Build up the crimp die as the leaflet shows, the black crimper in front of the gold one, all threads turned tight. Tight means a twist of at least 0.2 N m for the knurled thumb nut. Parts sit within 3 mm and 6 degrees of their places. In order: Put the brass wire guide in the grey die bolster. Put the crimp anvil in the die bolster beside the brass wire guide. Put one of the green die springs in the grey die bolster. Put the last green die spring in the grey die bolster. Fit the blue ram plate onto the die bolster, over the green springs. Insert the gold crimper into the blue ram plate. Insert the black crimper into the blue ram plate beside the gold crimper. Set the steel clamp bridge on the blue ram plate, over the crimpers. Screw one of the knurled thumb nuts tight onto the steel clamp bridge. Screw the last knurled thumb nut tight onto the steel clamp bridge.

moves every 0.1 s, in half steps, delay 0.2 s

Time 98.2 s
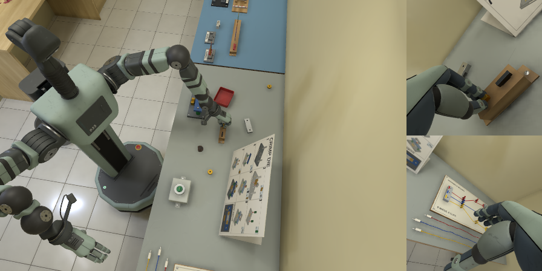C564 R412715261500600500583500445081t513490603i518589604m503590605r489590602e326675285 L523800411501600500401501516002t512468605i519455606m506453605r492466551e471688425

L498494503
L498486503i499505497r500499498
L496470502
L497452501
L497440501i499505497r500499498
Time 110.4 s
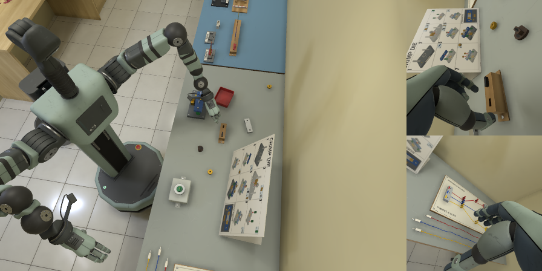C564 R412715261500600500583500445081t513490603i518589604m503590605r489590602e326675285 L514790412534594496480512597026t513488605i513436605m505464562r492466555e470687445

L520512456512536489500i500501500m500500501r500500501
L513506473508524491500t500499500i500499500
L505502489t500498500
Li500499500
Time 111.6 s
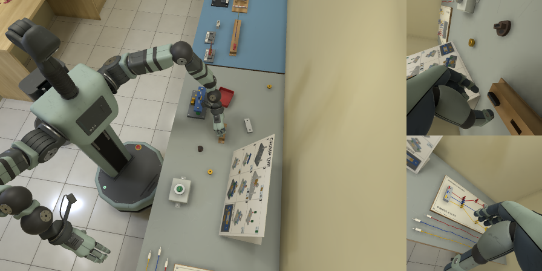C564 R412715261500600500583500445081t513490603i518589604m503590605r489590602e326675285 L520796399543590493517499599022t513485605i513437605m505463563r492466556e474695435

L499514502
hold
L497504501
hold
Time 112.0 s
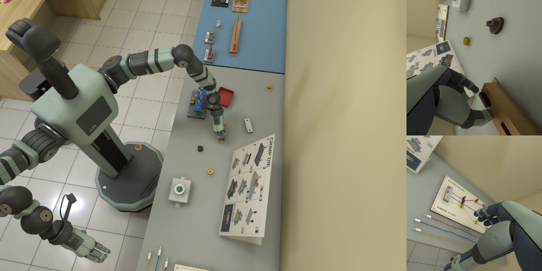C564 R412715261500600500583500445081t513490603i518589604m503590605r489590602e326675285 L520800399543590493517499599022t513485605i513437605m505463563r492466556e475697434

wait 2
Lt500498500i500501500
Lt500495500i500504500
hold
Lt501495500i500504500
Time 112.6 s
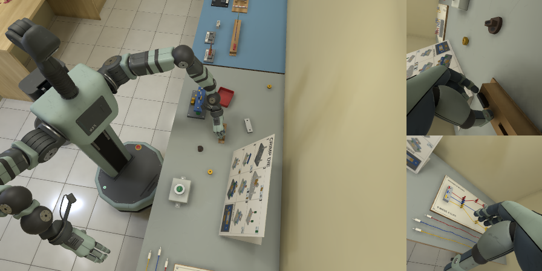C564 R412715261500600500583500445081t513490603i518589604m503590605r489590602e326675285 L520800399543590493517499599021t512484605i513438605m505463563r492466556e475698434

Lt501495500i500504500
Lt501495500i500499500
Lt501495500
Lt501499500i500502500
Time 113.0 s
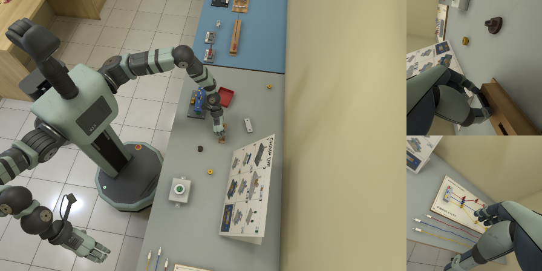C564 R412715261500600500583500445081t513490603i518589604m503590605r489590602e326675285 L520800399543590493517499599015t512479605i513441605m505463563r492466556e475698434

Lt501495499i501507499m500500499r500500499
Lt501491498i501511498m500500497r500500497
Lt501493498i501508498
Lt501491498i501508499m500500497
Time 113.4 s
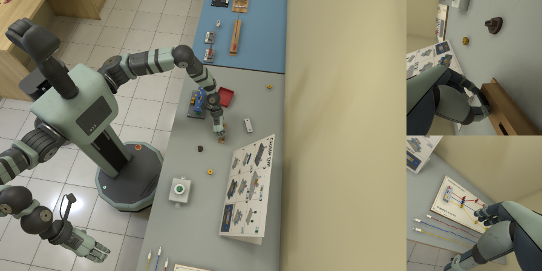C564 R412715261500600500583500445081t513490603i518589604m503590605r489590602e326675285 L520800399543590493517499599012t512477605i513442605m505463562r492466555e475698434

Lt501493498i501506499m500500497r500500498
Li500505499r500500498
Li501507498m500500497r500500498
L499498502t501491498i501509498r500500498
L499490502t501492498i501508498m500500497r500500498
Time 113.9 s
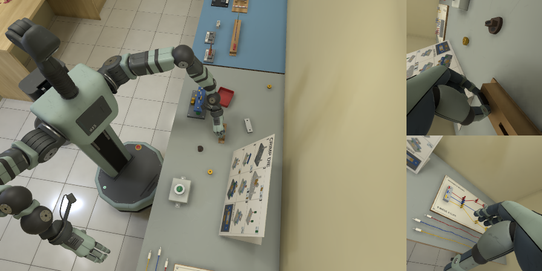C564 R412715261500600500583500445081t513490603i518589604m503590605r489590602e326675285 L520800399543590493517500599012t513477604i513443605m505463558r492466552e475698434

L499478502t500495499i500505499m500499498r500499498
L497460501m500499500r500499499
L497446501m500500501
L498438499
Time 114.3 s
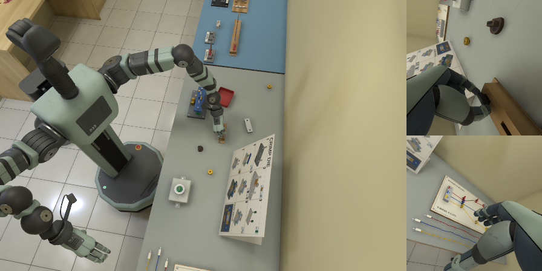C564 R412715261500600500583500445081t513490603i518589604m503590605r489590602e326675285 L520797399543590493517499599012t513477604i513443605m505463555r492466549e474694435

L500440500
L499452502
L499464502
L499482502
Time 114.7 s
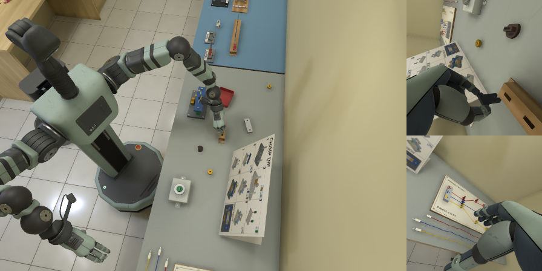C564 R412715261500600500583500445081t513490603i518589604m503590605r489590602e326675285 L520785399543590493517499599012t513477604i512442605m506463556r492465549e470685435

hold
hold
L490496515
L479492532
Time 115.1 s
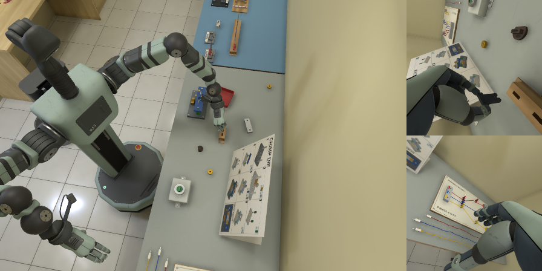C564 R412715261500600500583500445081t513490603i518589604m503590605r489590602e326675285 L520782399543590493517499599012t513477604i512442605m506463556r492465549e469683435

L467488553
L457486567
L451484580
L446482587
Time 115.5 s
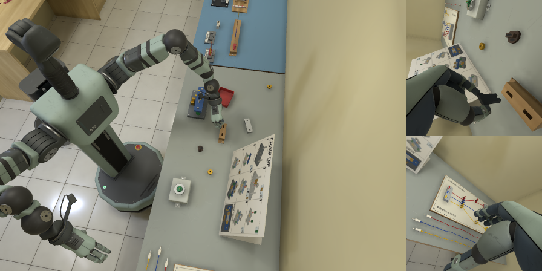C564 R412715261500600500583500445081t513490603i518589604m503590605r489590602e326675285 L516781407543590493516499599012t513477604i512442605m506463556r492465549e467679441

L444482590
L445484589t499494499i501506499r500500501
L446484587502500501500t499493498i501507498
L445484589t499494499i501506499r500499500
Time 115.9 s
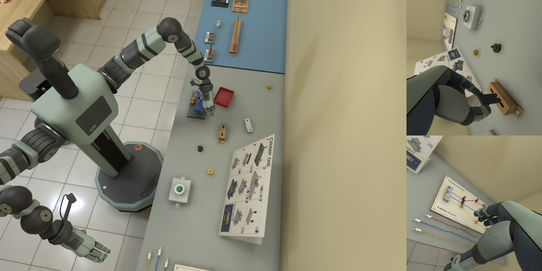C564 R412715261500600500583500445081t513490603i518589604m503590605r489590602e326675285 L505777425543590493516499599012t513477604i512442605m506463556r492465549e462674450

L446486587t501495499
L450494582i501505499
L462516564
L474536543r500501500
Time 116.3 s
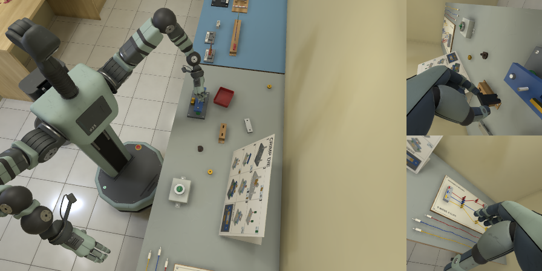C564 R412715261500600500583500445081t513490603i518589604m503590605r489590602e326675285 L494775444543590494516499599012t511477604i513443605m506463556r492464549e457672458

L487538520e505528528
L494528508
L499514502
hold
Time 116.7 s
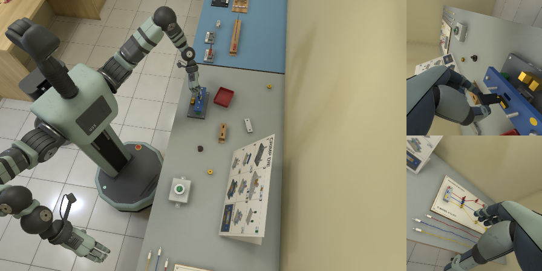C564 R412715261500600500583500445081t513490603i518589604m503590605r489590602e326675285 L489781451542590494517499599012t512477605i513443605m506463556r492465549e458677464

hold
hold
L497500501497496501500
L496502499497494501500
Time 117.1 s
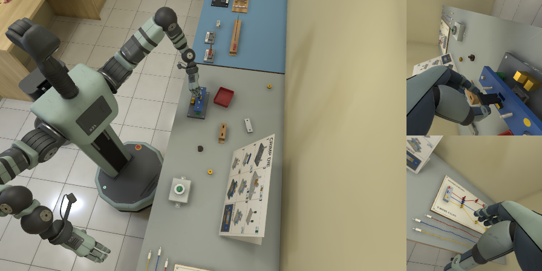C564 R412715261500600500583500445081t513490603i518589604m503590605r489590602e326675285 L489782452542590494517499599012t512477605i513443605m506463556r492465549e458678465

L496504499
L497504501
L498506499
L501508498
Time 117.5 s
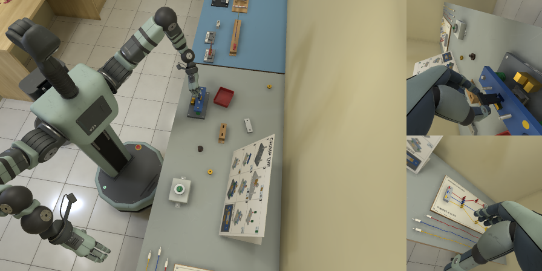C564 R412715261500600500583500445081t513490603i518589604m503590605r489590602e326675285 L489783452542591494514500599012t512477605i513443605m506463556r492465549e458679466

L500508500
L497506501
hold
L497500501
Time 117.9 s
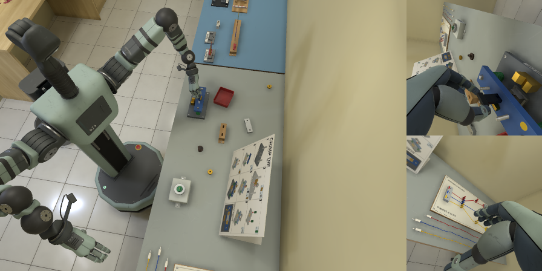C564 R412715261500600500583500445081t513490603i518589604m503590605r489590602e326675285 L489785451542591494514500599012t512477605i513443605m506463556r492465549e459680466

hold
hold
L497508501
L497516501
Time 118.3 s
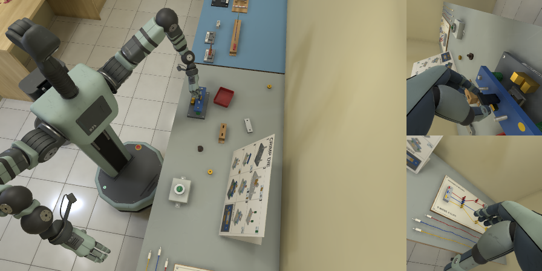C564 R412715261500600500583500445081t513490603i518589604m503590605r489590602e326675285 L489785451542591494514500599012t512477605i513443605m506463556r492465549e459680466

L499522502
L499522502
L497518501
L498512499
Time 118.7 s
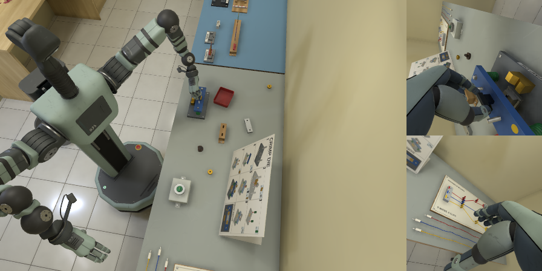C564 R412715261500600500583500445081t513490603i518589604m503590605r489590602e326675285 L489790452542591494514500599012t512477605i513443605m506463556r492465549e460684468

L498506499
L497502501
Lt501493499
hold
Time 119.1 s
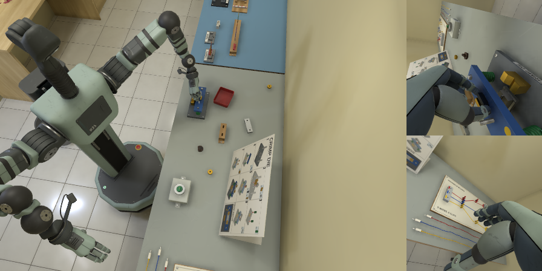C564 R412715261500600500583500445081t513490603i518589604m503590605r489590602e326675285 L489791451542590494514500599012t512477605i513443605m506463556r492465549e460685469

Lt501495499i500504499
Lt500499500i500502500
L500498500t500501500i501500500
Li500499500
L498496499t500501500i500499500
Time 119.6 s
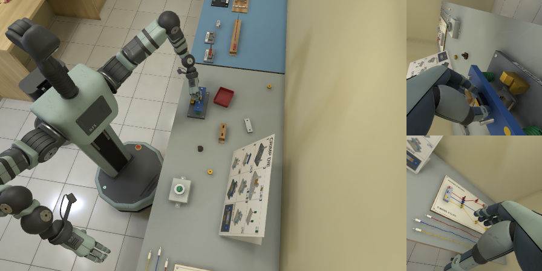C564 R412715261500600500583500445081t513490603i518589604m503590605r489590602e326675285 L489791451542591494514500599013t512478605i513442605m506463556r492465549e460685468

L497496501t500501500i500499500
L497494501t500503500i500497500
L494492501
L492486502t501503500i500498500m500500502r500500502
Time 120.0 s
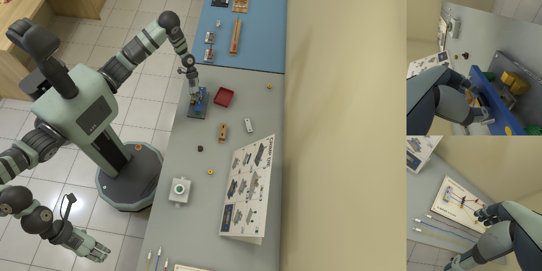C564 R412715261500600500583500445081t513490603i518589604m503590605r489590602e326675285 L489791451542591494514500599016t511480605i513440605m505463556r492465549e460685468

L492470502m500500504r500501504
L490458501m500500505r500501505
L492460502m500500504
L493470500m500500503r500500502
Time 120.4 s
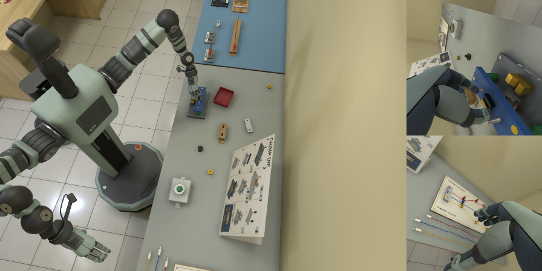C564 R412715261500600500583500445081t513490603i518589604m503590605r489590602e326675285 L488786452542590494514500599019t512482605i513438605m505463559r492466553e459680466

L497484501r500500501
Lr500500501
hold
L497500501
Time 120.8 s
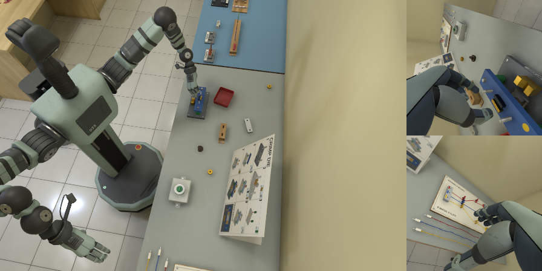C564 R412715261500600500583500445081t513490603i518589604m503590605r489590602e326675285 L487782452542591494514500599019t512482605i513438605m505463562r492466555e458677464

hold
Lt500503500i500496501m500500504
Lt500512501i502487501m499496519
Lt500521500i504480500m498476537
Lt500524498i505481499m498456537
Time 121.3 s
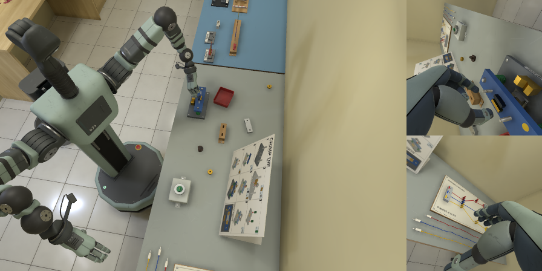C564 R412715261500600500583500445081t513490603i518589604m503590605r489590602e326675285 L487782452542591494514500599025t512486605i513433606m506464569r492466555e458677465

Li505485498m499456523
Lm502468506
Li502496499m502484500
Lt501502500
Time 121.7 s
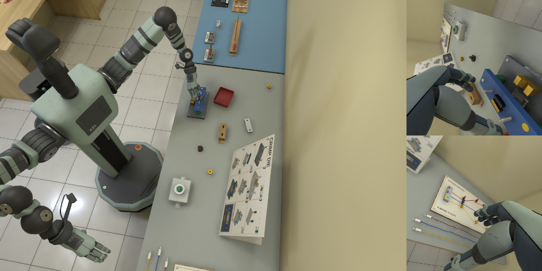C564 R412715261500600500583500445081t513490603i518589604m503590605r489590602e326675285 L487782452542591494514500599081t512509604i519412605m504417606r492466555e458677465

hold
hold
L512496493496490502500t500493501i500503501m500503500
L529496486491478506500t500489501i500506501m500506500
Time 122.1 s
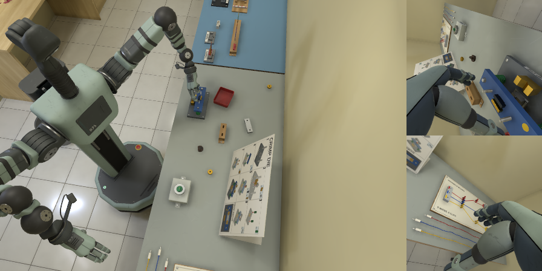C564 R412715261500600500583500445081t513490603i518589604m503590605r489590602e326675285 L487782452542591494514500599081t513511603i520411604m505410605r492466555e458677465

L551502474485464512500t500487501i500509501m500509500
L568510466483452515500i500510500m500511500
L580518460482442517500i500510500m500511500
L587522457481436518500i500504500m500506500
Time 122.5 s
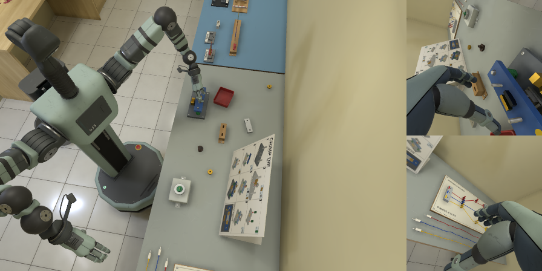C564 R412715261500600500583500445081t513490603i518589604m503590605r489590602e326675285 L497783447536593495489509599066t513498606i520421606m505419605r492466555e458679466

L588522455481434518500t499498498i500504500m500505500e516530506
L588522455483434518500t499502500i500501500m500502500e519530496
L584522458487438515500t500496501i500505500m500505500r500500499
L579524462488440514500t500498500i500501500m500502500r499500500
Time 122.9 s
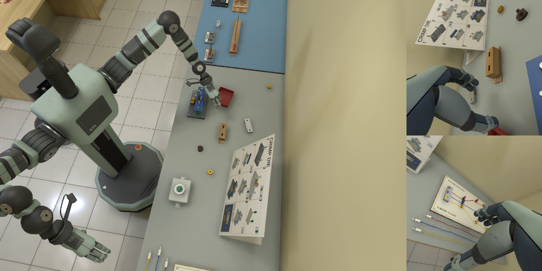C564 R412715261500600500583500445081t513490603i518589604m503590605r489590602e326674285 L516788437525597496444518581056t512495605i520427606m505427605r492466555e462685467

L576522462491442513500t500498500i500502500r500500501
L573520463493444514500t500499499r500500501
L573520460493442514500t500501500m500501500
L572520461494442513500t500496500i500502500m500503500r500500499
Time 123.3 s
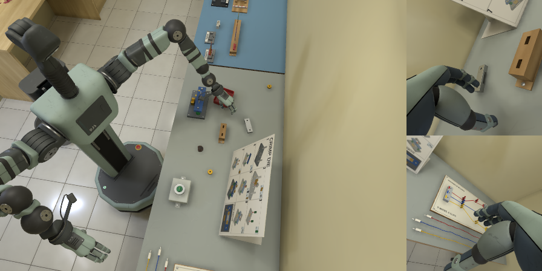C564 R412715261500600500583500445081t513490603i518589604m503590605r489590602e326675285 L532793429516599498414515550052t513493605i520429606m505429605r492466556e468691459

L573520463497444512500t500499500i501500500m501500500
L572520464498444513500t500497500i500501500m500501500
L566520467499448512500t500501500i500499500m500498500
L555516472499454509500t500501500
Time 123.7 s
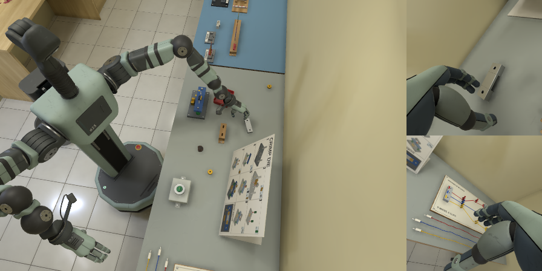C564 R412715261500600500583500445081t513490603i518589604m503590605r489590602e326675285 L548797421506600499401506511049t513492605i520430606m505430605r492466555e475699442

L539512481501466506500r500500501
L525506488501478503500
hold
L503498499500496500500
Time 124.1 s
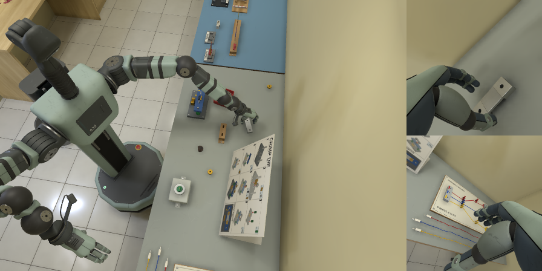C564 R412715261500600500583500445081t513490603i518589604m503590605r489590602e326675285 L557801416501600500401501485051t513492605i520429606m505429605r492466556e477710429

hold
L497498501
hold
hold
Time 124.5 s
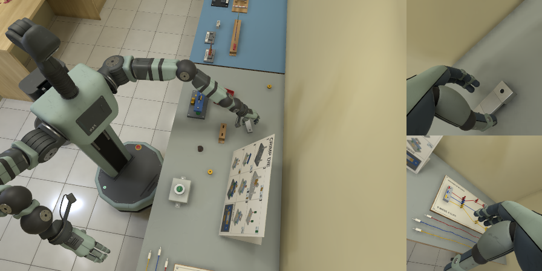C564 R412715261500600500583500445081t513490603i518589604m503590605r489590602e326675285 L557801415501600500401501483051t513492605i520429606m505429605r492466556e477711428

hold
hold
hold
L496498502
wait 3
L499506502500502500500t500498500i500503500m500504500
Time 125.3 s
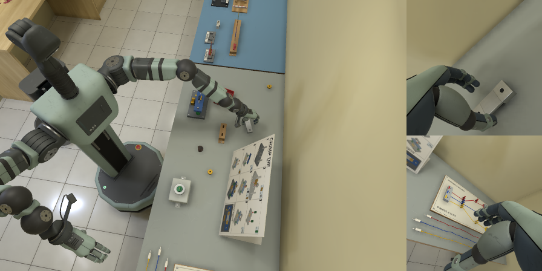C564 R412715261500600500583500445081t513490603i518589604m503590605r489590602e326675285 L557800416501600500401501483051t513492605i520429606m505429605r492466556e477710428

L499516502t500496500i500504500m500505500
L497522501i500504500m500505500
L497522501t500496500i500505500m500505500
L497518501t500496500i500505500m500505500
L497512501t500496500i500505500m500505500
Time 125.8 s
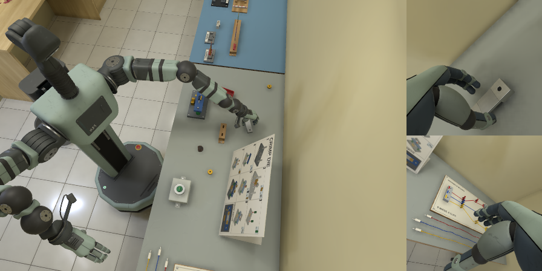C564 R412715261500600500583500445081t513490603i518589604m503590605r489590602e326675285 L557804416501600500401501484043t513489605i520433606m505434605r492466556e477714427

L497508501t500496500i500506500m500505500
Lt500495500i500506500m500505500
L499500502t500495500i500506500m500505500
Lt500495500i500506500m500501500
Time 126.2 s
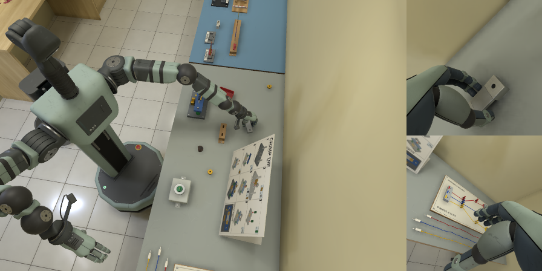C564 R412715261500600500583500445081t513490603i518589604m503590605r489590602e326675285 L557807416501600500401501484032t513485605i520440606m505440605r492466556e477716427

Lt500494500i500506500m500499500
Lt500495499i500503499m500503499r500500499
Lt501489497i499506498m500506498r500500498
L497492501t501483495i499509497m500509497r500500497
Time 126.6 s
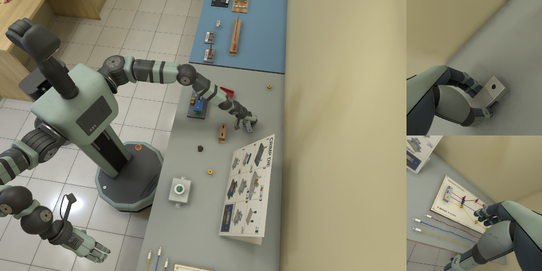C564 R412715261500600500583500445081t513490603i518589604m503590605r489590602e326675285 L557807416501600500401501484026t513481605i520444606m505442605r492466556e477716427

L493482503500502500500t501482495i498510497
L471472519500504500500t501482495i498511497m500509497r500500498
L442466533500508500500r500500498
L417460545500512500500t502482495r500500498
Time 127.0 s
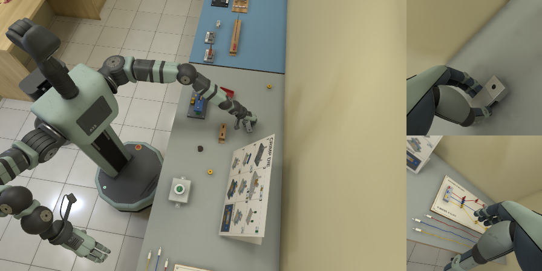C564 R412715261500600500583500445081t513490603i518589604m503590605r489590602e326675285 L556805416501600500401501485023t513480605i520444606m505444605r492466553e477711429

L406458550500514500500i499510497r500500498e478420586
L403460551499512502500
L403460551501512503500r500500498
L406460547501514503500
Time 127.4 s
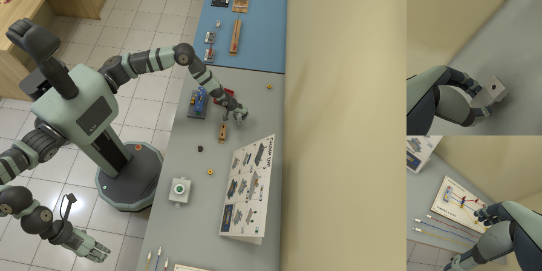C564 R412715261500600500583500445081t513490603i518589604m503590605r489590602e326675285 L540798426501600500400501493023t513480605i520445606m506444605r492466551e473694447

L404460549502514501500
L403460548500514500500r500499498
L403460548499514502500
L406462547499514502500e442440529
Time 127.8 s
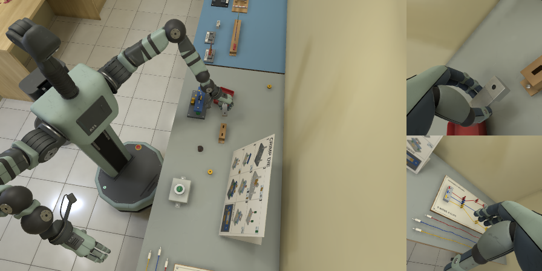C564 R412715261500600500583500445081t513490603i518589604m503590605r489590602e326675285 L520790436500600501400500503023t513480605i520445606m506444605r492466549e461683464

L407464548499512502500e451428491
L420470543502510501500r500499499e465438474
L432478536502508501500e475458476
L452492525500506500500e491480484
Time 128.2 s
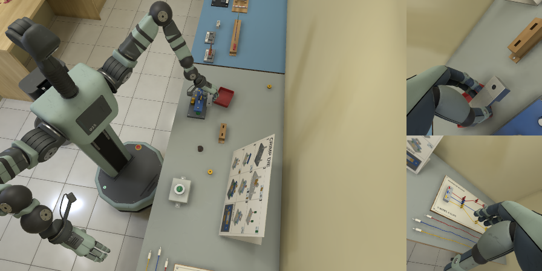C564 R412715262500600500583500445081t513490603i518589604m503590605r489590602e326675285 L500783446500600500401500512023t513480605i520445606m506444605r492465547e451670467

L469502518e500496493
L484506509500502500500e504504498
L495502504
hold
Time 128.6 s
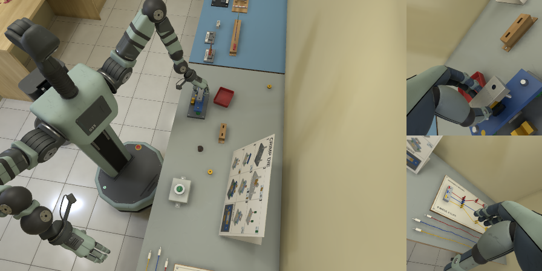C564 R412715261500600500583500445081t513490603i518589604m503590605r489590602e326675285 L492782451500600501401500516023t513480605i520445606m506444605r492464547e449667465

hold
hold
hold
L497502501500498500500e508504491
L496508499e516506487
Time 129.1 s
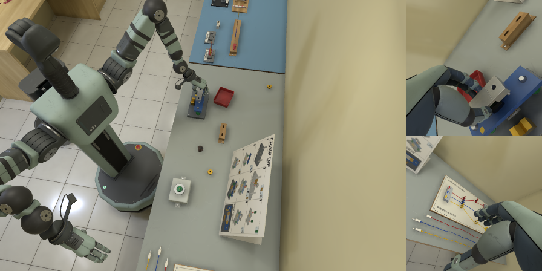C564 R412715261500600500583500445081t513490603i518589604m503590605r489590602e326675285 L492782451500600501401500516023t513480605i520445606m506444605r492464547e449667465

L497510501e518508483
L502508501e517510485
L501506503e514508486
L497504501e513506485
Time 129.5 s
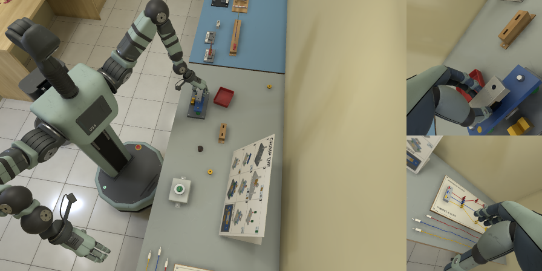C564 R412715261500600500583500445081t513490603i518589604m503590605r489590602e326675285 L492784451500600501401499516023t513480605i520445606m506444605r492464547e453669462

L497502501
hold
hold
hold
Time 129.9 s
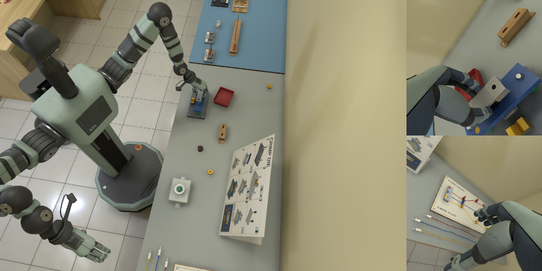C564 R412715261500600500583500445081t513490603i518589604m503590605r489590602e326675285 L492785451500600501401499516023t513480605i520445606m506444605r492464547e454670460

L497504501t503482495m499508497r500499500
L497512501
L499516502
L499516502
L497512501
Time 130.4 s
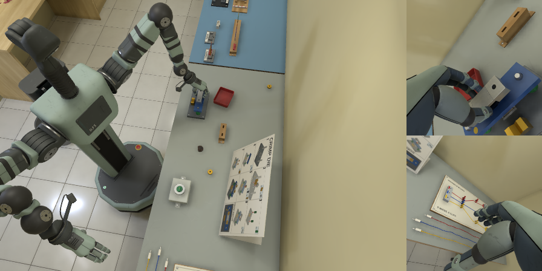C564 R412715261500600500583500445081t513490603i518589604m503590605r489590602e326675285 L492787451500600501401499516023t514480605i520445606m505444605r492464547e456672461

L497508501
L497504501
hold
hold
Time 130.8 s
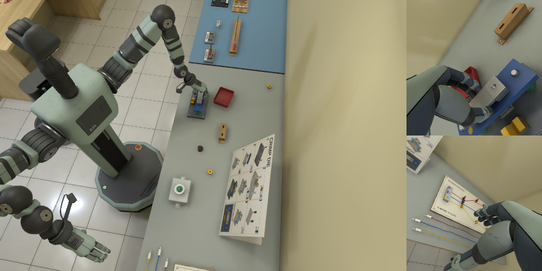C564 R412715261500600500583500445081t513490603i518589604m503590605r489590602e326675285 L492790451500600501401500516023t514480605i520445606m505445605r492463547e457674463

Lt501491498i500505499m500504499
Lt501500500i500501500m500501500
L497498501t500501500i500499500m500499500
L497496501
Lt500500499i500499500m500499500
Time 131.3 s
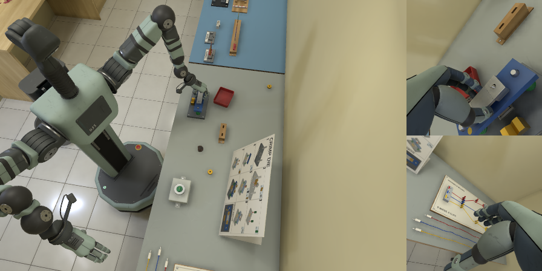C564 R412715261500600500583500445081t513490603i518589604m503590605r489590602e326675285 L492790451500600501401500516025t514482605i520444606m505444605r492463547e457674462

L499494502t500501500i500499500m500499500
L499486502t500504500i500495500m500495500
L497478498500498500500t499508500i500491500m500492500r500501504
L498468477500496500500t499509500i500489500m500489500
